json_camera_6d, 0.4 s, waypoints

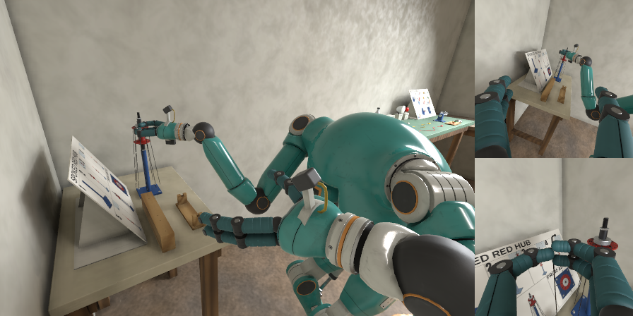R -340 -100 794, -98 -8 17, 19 -36 91, 0, tips 0 -8 129, 12 5 130, -12 5 130. L 14 63 370, -68 -18 71, 70 -44 56, 126, tips 0 75 145, 12 -74 147, -12 -74 147. Base. Camera 525, 2 -93 -37
{"right": {"position": [-0.340, -0.100, 0.794], "rotation": [0.013, -0.928, -0.372, 0.190, -0.363, 0.912], "gripper": 0.000, "thumb": [0.000, -0.008, 0.129], "index": [0.012, 0.005, 0.130], "middle": [-0.012, 0.005, 0.130]}, "left": {"position": [0.014, 0.063, 0.370], "rotation": [-0.212, -0.879, -0.427, 0.699, -0.442, 0.563], "gripper": 0.126, "thumb": [0.000, 0.075, 0.145], "index": [0.012, -0.074, 0.147], "middle": [-0.012, -0.074, 0.147]}, "base": [0.000, 0.000, 0.000]}

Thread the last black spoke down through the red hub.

{"right": {"position": [-0.333, -0.192, 0.786], "rotation": [-0.026, -0.922, -0.385, -0.015, -0.385, 0.923], "gripper": 0.000, "thumb": [0.000, -0.007, 0.129], "index": [0.012, 0.004, 0.129], "middle": [-0.012, 0.004, 0.130]}, "left": {"position": [0.014, 0.063, 0.370], "rotation": [-0.212, -0.879, -0.427, 0.699, -0.442, 0.563], "gripper": 0.126, "thumb": [0.000, 0.075, 0.145], "index": [0.012, -0.074, 0.147], "middle": [-0.012, -0.074, 0.147]}, "base": [0.000, 0.000, 0.000]}
